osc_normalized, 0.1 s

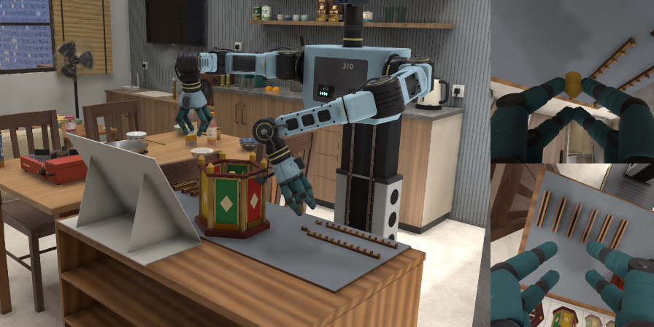R 405 -354 238, -16 -6 -99, -34 94 0, 29, tips 18 -23 131, 19 22 131, -19 23 131, -19 -23 131. L 488 161 124, -19 47 -86, -90 -44 -5, 13, tips 19 15 131, 19 -14 131, -19 -4 131, -19 7 130. Base. Camera 1582 962 590, -71 -66 -25, -68 73 2

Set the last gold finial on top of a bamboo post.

[0.000, 0.000, 0.000, 0.000, 0.000, 0.000, 0.48, 0.000, 0.000, 0.000, 0.000, 0.000, 0.000, 0.000, 0.000, 0.000, 0.000, 0.000, 0.000, 0.069, 0.023, 0.036, 0.012, -0.007, -0.106, 1.00, 0.000, 0.000, 0.000, 0.000, 0.000, 0.000, 0.000, 0.000, 0.000, 0.000, 0.000, 0.000, 0.000, 0.000, 0.000]
